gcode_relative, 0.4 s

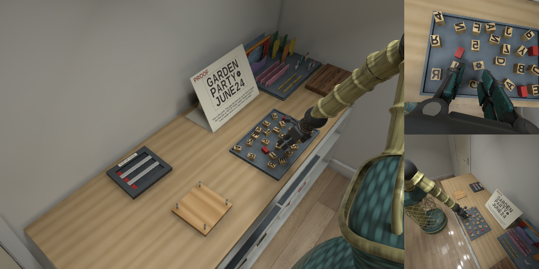R 566 -633 103, 40 -3 -92, -9 -100 -1, 38. Base. Camera 124 343 1149, 50 -50 -71, -70 -71 1

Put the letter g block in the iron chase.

G91 G1 X-13.3 Y-16.3 Z-25.1 A0.1 B-0.9 C-0.6 S38.0
